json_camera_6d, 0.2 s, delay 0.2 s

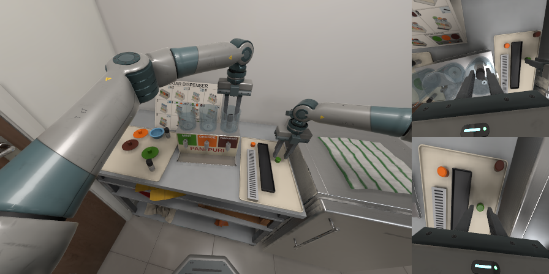R 373 92 687, 0 74 67, 98 13 -15, 41. L 112 -92 631, 0 74 67, 99 11 -13, 34. Base. Head 2 42. Camera 581, 0 -74 -67
{"right": {"position": [0.373, 0.092, 0.687], "rotation": [0.200, -0.659, 0.725, 0.980, 0.133, -0.150], "gripper": 0.041}, "left": {"position": [0.112, -0.092, 0.631], "rotation": [0.170, -0.665, 0.727, 0.985, 0.113, -0.127], "gripper": 0.034}, "base": [0.000, 0.000, 0.000], "head": [0.036, 0.734]}

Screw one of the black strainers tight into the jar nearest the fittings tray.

{"right": {"position": [0.373, 0.092, 0.687], "rotation": [0.200, -0.659, 0.725, 0.980, 0.132, -0.150], "gripper": 0.041}, "left": {"position": [0.112, -0.092, 0.631], "rotation": [-0.705, -0.476, 0.526, 0.710, -0.480, 0.516], "gripper": 0.034}, "base": [0.000, 0.000, 0.000], "head": [0.036, 0.734]}
